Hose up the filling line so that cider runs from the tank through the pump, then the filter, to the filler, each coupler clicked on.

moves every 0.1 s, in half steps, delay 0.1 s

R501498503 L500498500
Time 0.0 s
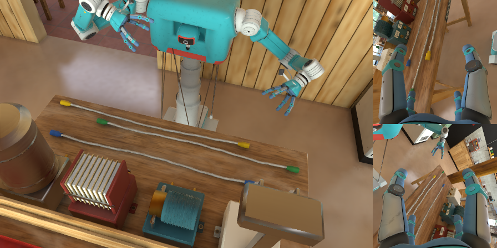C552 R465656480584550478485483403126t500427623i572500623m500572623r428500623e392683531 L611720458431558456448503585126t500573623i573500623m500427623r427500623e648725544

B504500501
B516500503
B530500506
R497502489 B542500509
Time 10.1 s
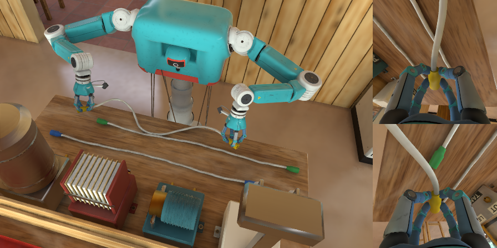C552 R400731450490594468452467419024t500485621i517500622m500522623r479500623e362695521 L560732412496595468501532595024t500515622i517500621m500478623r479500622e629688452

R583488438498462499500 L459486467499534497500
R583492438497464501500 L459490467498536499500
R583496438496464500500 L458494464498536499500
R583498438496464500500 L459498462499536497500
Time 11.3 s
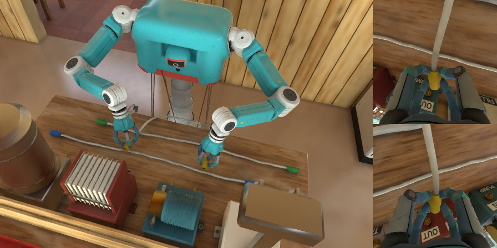C552 R456732405520592467531463413024t500485621i517500622m500522623r479500623e397700474 L531733387477595481573530562024t500515622i517500621m500478623r479500622e604693434

R526516460499486502500 L481516472498518499500
R509514471498494499500 L490514476500512500500
R500508484 L496508486500506500500
R498502495 L498502495
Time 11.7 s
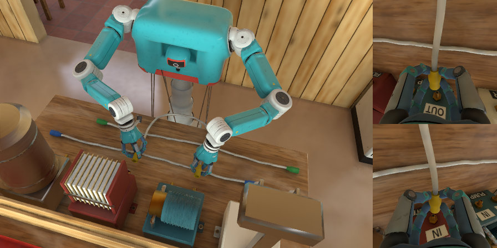C552 R464736396524592469543462418024t500485621i517500622m500522623r479500623e407699469 L527737380475596484581530550024t500515622i517500621m500478623r479500622e597694432

R498498499500500500500
L500496500500500500500
hold
hold
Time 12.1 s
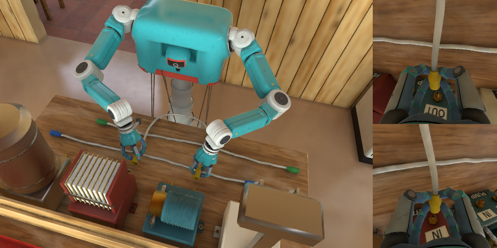C552 R463737395524592469543462418024t500485621i517500622m500522623r479500623e408699469 L526738379475595484582530549024t500515622i517500621m500478623r479500622e596694431

hold
hold
R494498486 L500500484
R486500470499498502500 L500502466
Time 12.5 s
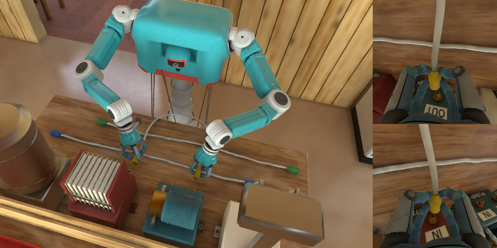C552 R463737395524592469543462418024t500485621i517500622m500522623r479500623e408699469 L526738379475596484582530549024t500515622i517500621m500478623r479500622e596694431

R488500467 L498502465498498499500
R491498475 L497500471
R493496483 L498498478
R495496484 L495496484
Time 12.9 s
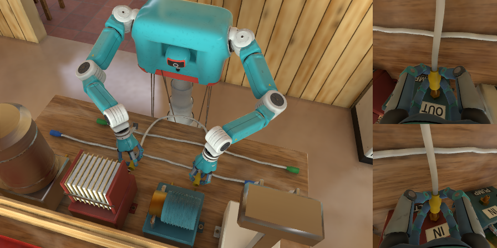C552 R461738388524592470544462419024t500485621i517500622m500522623r479500623e411697467 L526739372475596484581530550024t500515622i517500621m500478623r479500622e592694430

R497496485 L496496486
R498496487 L497498489
R498496492 L498498490
R498498492 L498496490
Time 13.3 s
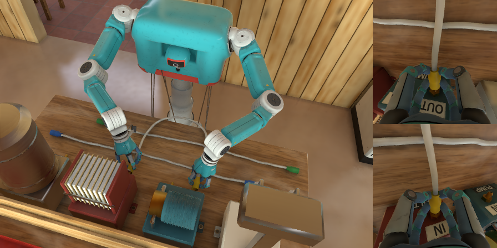C552 R460738385524592469544462419024t500485621i517500622m500522623r479500623e414696465 L525739369475595484581530550024t500515622i517500621m500478623r479500622e588693429

hold
hold
R498498492 L499498493
R496496486 L498498487
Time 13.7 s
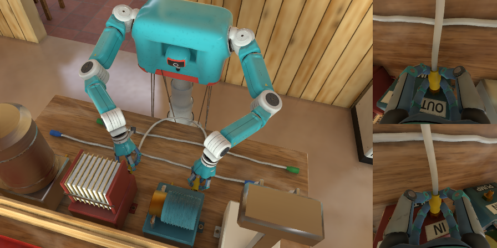C552 R460738384524592469544462419024t500485621i517500622m500522623r479500623e415695465 L525739367475595484581530550024t500515622i517500621m500478623r479500622e587693429

R495498484 L496498482
R494498481 L497498480
R494498481 L496498482
R494498477 L496498478
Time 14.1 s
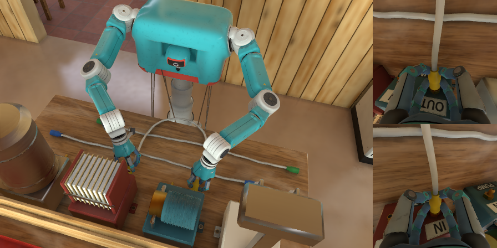C552 R459737382524592470544462419024t500485621i517500622m500522623r479500623e417694464 L524739366475596484581529550024t500515622i517500621m500478623r479500622e584693428

R494498474 L495498475
R492498473 L494498472
R494498477 L495498475
R493498476 L495498475
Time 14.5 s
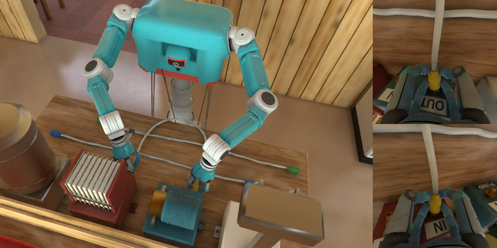C552 R459738381524592471544463418024t500485621i517500622m500522623r479500623e420693463 L524739365475596485581529550023t500515622i517500622m500478623r479500622e582692427

hold
hold
R495498484 L497498485
R497498494 L499498493
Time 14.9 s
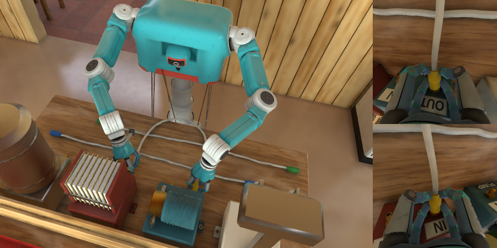C552 R459738381524593471544463418024t500485621i517500622m500522623r479500623e420693463 L524739365476596485581529551023t500515622i517500622m500478623r479500622e581692427

R500498500 L502498501
R501498507 L503498506
R501498507 L503498506
R501498507
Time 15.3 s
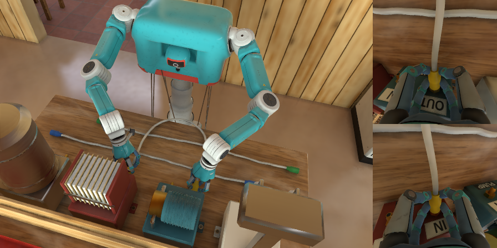C552 R459738381524592469544462419024t500485620i517500622m500522623r479500623e417694464 L524739365475595484581530550023t500515622i517500621m500478623r479500622e584693428

L503498506
hold
R501496503 L501496503
R501496503500500500500 L501496503500500500500
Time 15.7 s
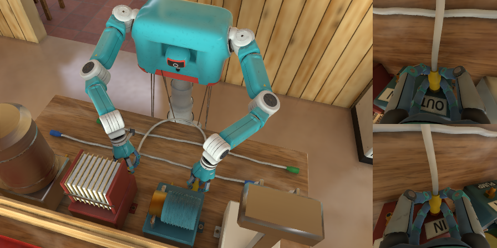C552 R459738381524592469544461419024t500485620i517500622m500522623r479500623e417694464 L524739365475595483581530550023t500515622i517500621m500478623r479500622e585693428

hold
hold
Ri455500448r548500446 Li455500448m500548445
Rt500528477i459500460m500454457r544500458 Lt500470475i459500461m500545458r544500460
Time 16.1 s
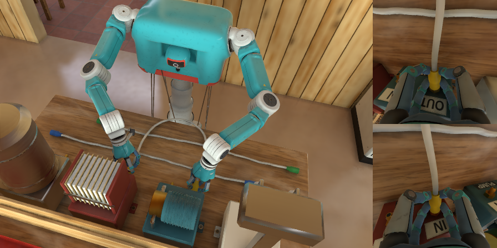C552 R459738381524592469544461419024t500485621i517500622m500522623r479500623e417694464 L524739365475595483581530550023t500515622i517500621m500478623r479500622e584693428

Rt500511493i478500486m500473484r525500485 Lt500487491i478500486m500527484r525500485
Rt500493502i503500500m500498498r500500499 Lt500506500i503500500m500502498r501500499
Rt500489503i509500502m500504500r494500501 Lt500510502i508500502m500496500r495500501
Rt500488503i510500502m500505500r493500501 Lt500511502i509500501r494500501
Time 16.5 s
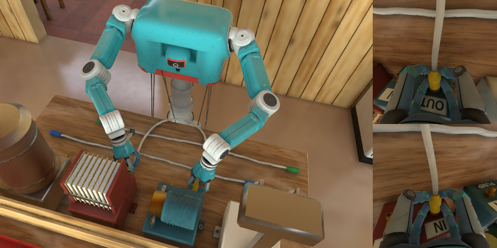C552 R459738381524592469544461419026t500483621i518500622m500522623r479500623e417694464 L524739365475595483581530550025t500517621i518500622m500478623r479500622e584693428

Ri510500502 Li508500501m500496500
Rt500498500i504500500 Lt500502500i504500500
R499496502t500499500i502500500m500502500r498500500 L501496503t500502500i503500500m500497500r497500500
R502478508500506500500t500493500i507500500m500508500r492500500 L502476508500498500500t500508500i508500500m500491500r491500500
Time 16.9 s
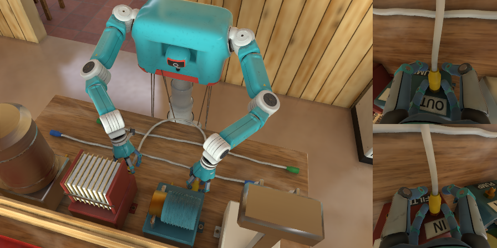C552 R459737381524592469544461419042t500472624i528500624m500527623r473500623e417694464 L524738365475595483581530550040t500527623i526500623m500474623r474500623e584693428

R503454515500512500500i507500500m500508500 L506454514500494500500
R500446525500516500500 L516444520499490502500
R494452533500520500500 L531450523499484502500
R488466539501526498500 L549466526502476501500
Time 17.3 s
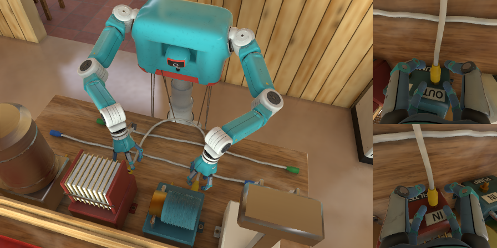C552 R459730384522592468537462416055t500466624i534500624m500534623r466500624e414692464 L526731367475595482579531554055t500535623i534500623m500466623r466500623e588690428

R485480544503532499500 L563480527501468503500i501500500
R480490550503536499500 L573490530501462503500
R478492554501536498500 L577494530501462503500
R476494558501536498500 L579494531501464503500
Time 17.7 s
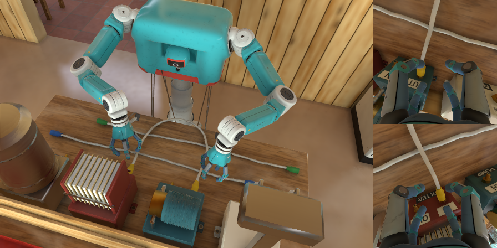C552 R456725393514592465517463409057t500465624i535500623m500535623r465500624e405694468 L539726373479595477564531570057t500535623i535500623m500465623r465500623e602689433

R475496559503536499500 L582494530501462503500
R476496558503536499500 L580496529501462503500
R476496558503536499500 L577496530499464502500e562484545
R474496557503538499500 L577496530499464502500
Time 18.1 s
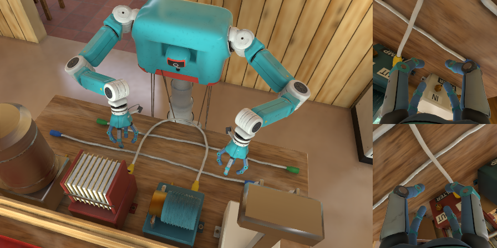C552 R450725406505593463491464407057t500465624i535500623m500535623r465500624e398697473 L557726378484595472541532586057t500535623i535500623m500465623r465500623e617689441

R477496556503538499500e474506518 L575494529501462503500
R479496552501536498500e474496515 L571498529501462503500
R478498550501536498500e475488514 L566498526501464503500
R479500548503536499500e476482512 L562498524501464503500
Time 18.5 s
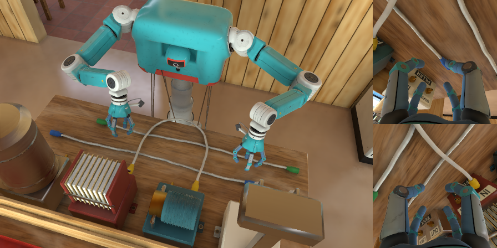C552 R445725416496593464469465412057t500465624i535500623m500535623r465500624e392699477 L571725384491595469518532593057t500535623i535500623m500465623r465500623e629685451

R481500544503536499500e479478509 L560500523501464503500
R482502542503534499500e479478509 L558502522501466503500
R481504544503532499500e478478511 L560504523499468502500
R479508552501532498500e470476518 L572510527499470502500
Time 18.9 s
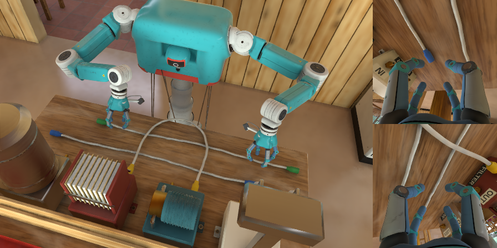C552 R440725427487594468443466425057t500465624i535500623m500535623r465500624e387694480 L586726389498595468489532594057t500535623i535500623m500465623r465500623e636680459

R473516563501532498500e467472523 L585516532501470503500
R474524561503534499500e467472523 L584524533501470503500
R477528551504534497500e477474517 L574530531502468501500
R483528541503530499500e482478513 L558530524502470501500
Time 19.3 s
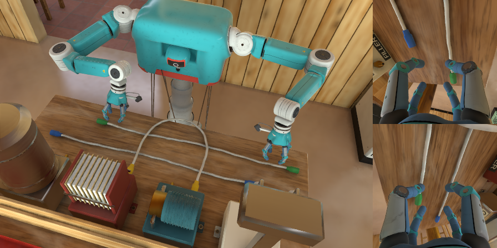C552 R435729440480594473427468440057t500465624i535500623m500535623r465500624e380689484 L604729395504595468467532589057t500535623i535500623m500465623r465500623e643672471

R486526535503526499500e488482510 L544526519499476502500
R490514524501518498500e491492509 L529514513500484500500
R495506513500510500500e496498503 L514506508500492500500
R497502505 L506502501
